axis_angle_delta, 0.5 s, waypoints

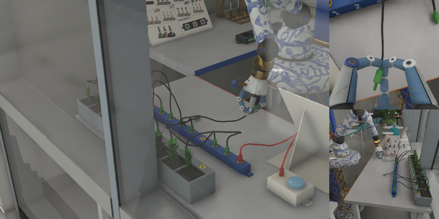R 446 135 85, 23 -13 -97, -71 -70 -7, 0, tips 0 -12 133, 3 1 133, -6 4 133. Base. Camera 1644 1354 1013, -50 -73 -47, -81 59 -5

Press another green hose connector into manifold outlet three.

position: -4.2 1.8 -7.6; rotation: 0.04 0.39 -0.92 15.3; thumb: 0.0 1.0 -0.7; index: -1.4 -0.7 -1.2; middle: 1.2 -0.8 -1.1
base: 0.0 0.0 0.0
